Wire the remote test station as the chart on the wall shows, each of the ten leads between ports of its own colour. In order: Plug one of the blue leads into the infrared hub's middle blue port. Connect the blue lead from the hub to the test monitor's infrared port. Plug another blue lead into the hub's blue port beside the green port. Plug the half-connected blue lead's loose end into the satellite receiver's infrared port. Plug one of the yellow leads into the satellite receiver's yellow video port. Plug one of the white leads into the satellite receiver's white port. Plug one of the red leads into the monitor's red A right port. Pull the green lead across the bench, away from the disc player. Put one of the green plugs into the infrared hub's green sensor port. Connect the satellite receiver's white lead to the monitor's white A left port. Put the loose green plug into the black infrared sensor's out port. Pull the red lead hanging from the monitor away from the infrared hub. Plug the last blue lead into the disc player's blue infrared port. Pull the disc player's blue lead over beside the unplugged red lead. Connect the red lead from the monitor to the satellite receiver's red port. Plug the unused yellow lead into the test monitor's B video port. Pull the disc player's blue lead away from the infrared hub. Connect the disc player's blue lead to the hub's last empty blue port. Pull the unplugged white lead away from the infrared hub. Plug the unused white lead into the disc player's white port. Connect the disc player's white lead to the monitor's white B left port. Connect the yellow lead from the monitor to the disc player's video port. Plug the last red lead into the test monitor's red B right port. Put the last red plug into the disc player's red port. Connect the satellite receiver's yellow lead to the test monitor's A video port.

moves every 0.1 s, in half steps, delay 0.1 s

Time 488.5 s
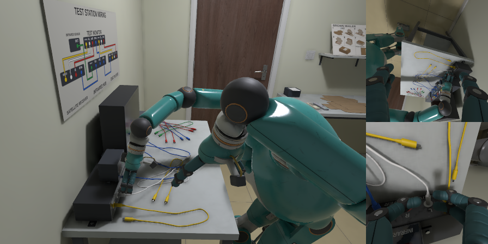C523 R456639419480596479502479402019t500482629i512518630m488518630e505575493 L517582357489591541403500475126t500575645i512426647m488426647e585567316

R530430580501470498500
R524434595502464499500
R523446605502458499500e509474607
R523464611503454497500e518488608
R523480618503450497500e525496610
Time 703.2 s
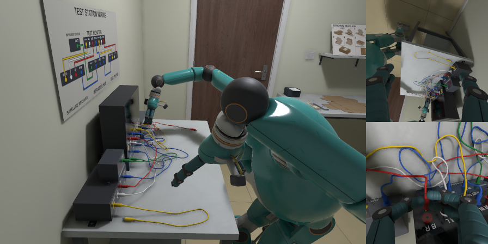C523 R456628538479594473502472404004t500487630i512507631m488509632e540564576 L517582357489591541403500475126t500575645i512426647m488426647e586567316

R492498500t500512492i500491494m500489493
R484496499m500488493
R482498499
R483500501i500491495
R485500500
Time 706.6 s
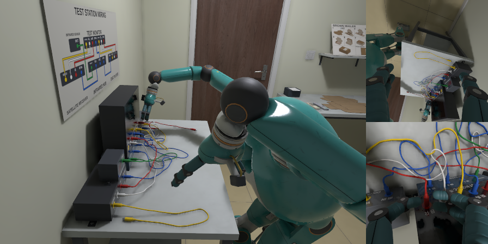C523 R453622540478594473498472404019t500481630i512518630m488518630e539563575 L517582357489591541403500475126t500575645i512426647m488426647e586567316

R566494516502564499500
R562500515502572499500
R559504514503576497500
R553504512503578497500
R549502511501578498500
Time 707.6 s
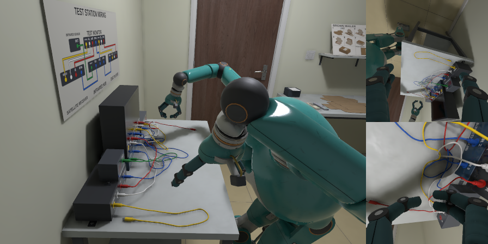C523 R484621548474595516405477480019t500481630i512518630m488518630e558560584 L517582357489591541403500475126t500575645i512426647m488426647e586567316

R543504511499578498500
R541502510501578498500
R542502513499578496500
R542502513499578498500
R542504513498578499500
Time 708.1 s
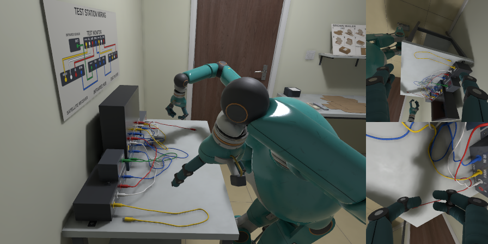C523 R496622551494596527416481550019t500481630i512518630m488518630e556559583 L517582357489591541403500475126t500575645i512426647m488426647e585567316

R544504513496576499500
R546504514497576497500
R548504514499578498500
R550504515498578499500
R554504516498574501500
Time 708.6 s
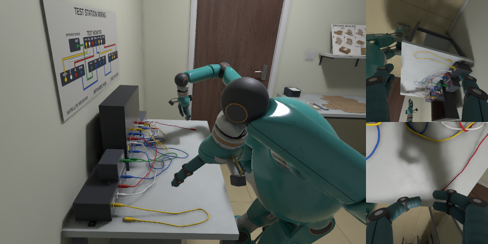C523 R509623555514597521472483595019t500481630i512518630m488518630e562561586 L517582357489591541403500475126t500575645i512426647m488426647e585567316

R554504516498568501500
R550504515498558499500
R544504513498548499500
R538502512498536499500
R531502509500524500500
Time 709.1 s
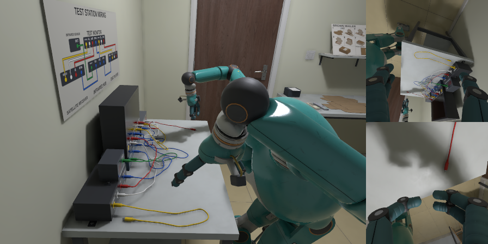C523 R524624559522597506535486593019t500481630i512518630m488518630e579565590 L517582357489591541403500475126t500575645i512426647m488426647e586567316

R515502505500512500500e516510503
R504500501e505512504
Re499506502
hold
hold
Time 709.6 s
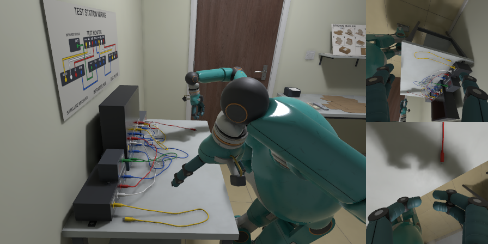C523 R527624560523597504542486590019t500481630i512518630m488518630e581567590 L517582357489591541403500475126t500575645i512426647m488426647e586567316

B500499500
B500495500
B501488500
B502480499
B502474499
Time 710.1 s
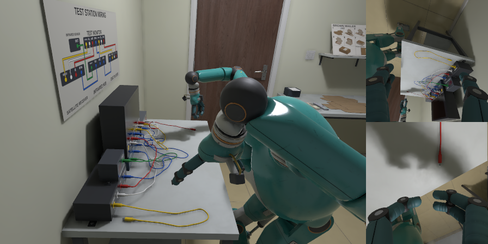C523 R527624563523597504542486590019t500481630i512518630m488518630e581567593 L517582360489591541403500475126t500575645i512426647m488426647e586567318

B502471499
B503471499
B503475499
B502481500
B501489500
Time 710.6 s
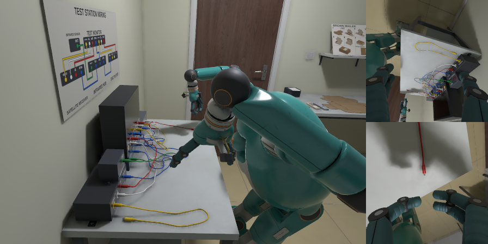C523 R526624579523597504542487590019t500481630i512518630m488518630e580567608 L515581376489591541403500475126t500575645i512426647m488426647e584567333

hold
hold
hold
hold
hold
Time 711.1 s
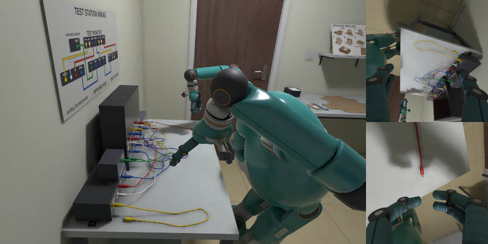C523 R526624580523597504542486590019t500481630i512518630m488518630e580567611 L515582377489591541403500475126t500575645i512426647m488426647e583566336

hold
hold
R498514499
R498532499
R499548498
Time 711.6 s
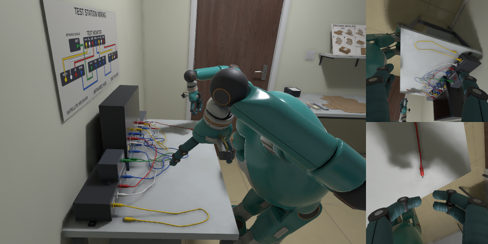C523 R526626580523597504542486590019t500481630i512518630m488518630e580567611 L515582378489591541403500475126t500575645i512426647m488426647e583566336

R499560498
R499564498
R497560497
R499550498
R500536500
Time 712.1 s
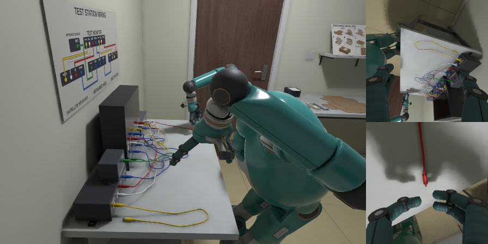C523 R525643580523597504542486590019t500481630i512518630m488518630e576566610 L515582378489591541403500475126t500575645i512426647m488426647e583566336

R500520500
hold
hold
hold
R489508509501498498500
R476518518499496496500
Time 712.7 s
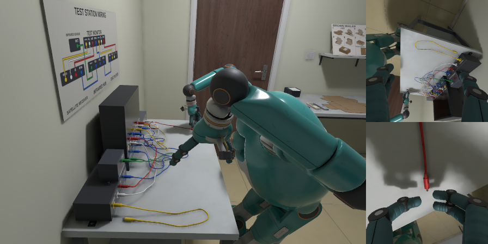C523 R525646580523597504542486590019t500481630i512518630m488518630e575566610 L515582378489591541403500475126t500575645i512426647m488426647e583566336

R476532518497496495500
R481542513497496497500
R489538507
R497526503500500500500
R500512500
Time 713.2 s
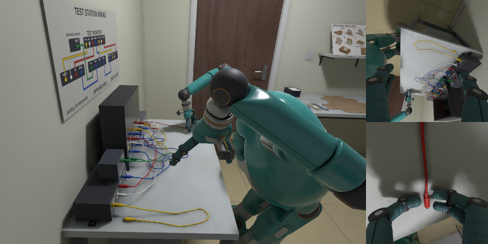C523 R520655583526596503539486591019t500481630i512518630m488518630e566565609 L515582378489591541403500475126t500575645i512426647m488426647e583567336

hold
R501508502t500498502
hold
Rt500501502i500496500m500496500
Rt500502502m500495500
Ri500496501
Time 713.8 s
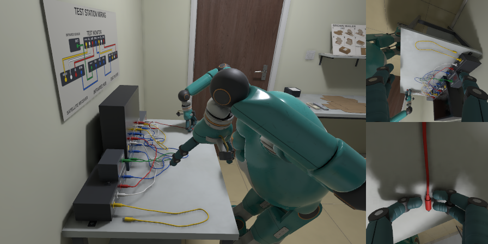C523 R520655583526597503539487591015t500484628i512517630m488516630e566565609 L515582377489591541403500475126t500575645i512426647m488426647e583566336

Rt500502502i500496501m500495500
Rt500502502i500496501m500495500
Ri500496501m500495500
Rt500502501i500496501m500501500
Rt500497501i500496501
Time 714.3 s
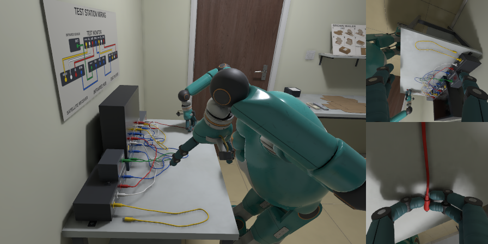C523 R520655583526597503539487591007t500487628i512512630m488511631e566565609 L515582377489591541403500475126t500575645i512426647m488426647e583566336

Ri500496501
Ri500496501
Ri500496501
Ri500496501
Rt500501501i500500501m500498500
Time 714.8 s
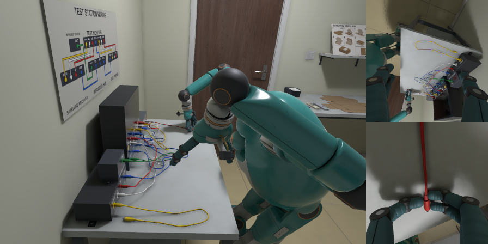C523 R520655584526597503539486591007t500486628i512508629m488512630e566565609 L515582378489591541403500475126t500575645i512426647m488426647e583566336

Rt500506498i500497499m500494497
Rt500510495i500493496m500491495
Rt500511495i500491496m500490495
R502504501
R502496501t500511495
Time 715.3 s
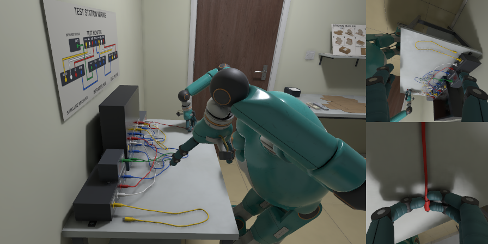C523 R520656583526597503539487591004t500488627i512508629m488511630e566565609 L515582377489591541403500475126t500575645i512426647m488426647e583567336

R502484501
R500470500
R500466500t500508496i500493497m500492496
R500478500
hold
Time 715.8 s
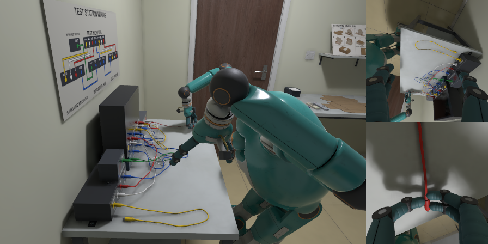C523 R520650583526597503539486591004t500488629i512508630m488511631e568565609 L515582378489591541403500475126t500575645i512426647m488426647e583567336

Rt500509495m500491496
hold
R500498500500498500500
R496486501500486500500
R489472503500472500500
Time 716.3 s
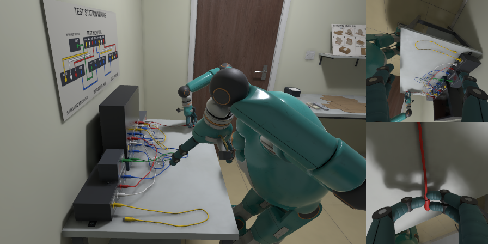C523 R520649584526596504537486592004t500488629i512507630m488511631e568565609 L515582378489591541403500475126t500575645i512426647m488426647e583566336

R477464508500456500500
R466462510500442500500
R459468513500430500500
R454476515500424500500
R454484515500422500500t500510494i500492496m500491495e481490492
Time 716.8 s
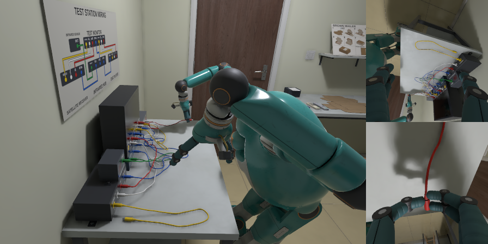C523 R511640586520597516486486598004t500488629i512507630m488511631e565564608 L515582378489591541403500475126t500575645i512426647m488426647e583566336

R456488516500420500500t500511493i500491495m500490494e485490493
R456492514500418500500t500512493i500490495m500489494e493494496
R460498515500420500500t500513492i500490494m500488493
R460498515500420500500
R461500518498420499500
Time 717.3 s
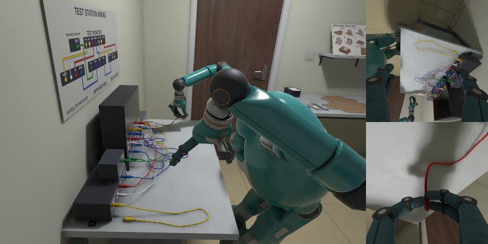C523 R499637591503596526422486561004t500488629i512507630m488511631e562562607 L515582378489591541403500475126t500575645i512426647m488426647e583567336

R459500517498420499500
R460500515500420500500
R460500515500420500500
R459502517499418502500
R459502517498418501500
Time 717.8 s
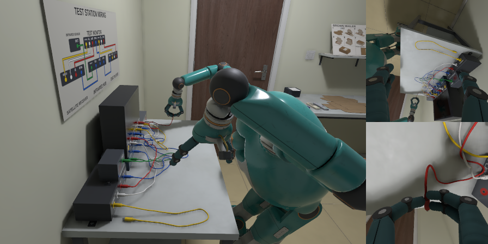C523 R487637595485597521401487489004t500488629i512507630m488511631e564563608 L515582378489591541403500475126t500575645i512426647m488426647e583567336

R459502517498420499500t500512493i500491495m500489494
R457506518500420500500t500513492m500488493
R455508518500418500500t500512493m500489494
R452512519500418500500t500510494i500493496m500491495e467496490
R451518518499420502500e456498487
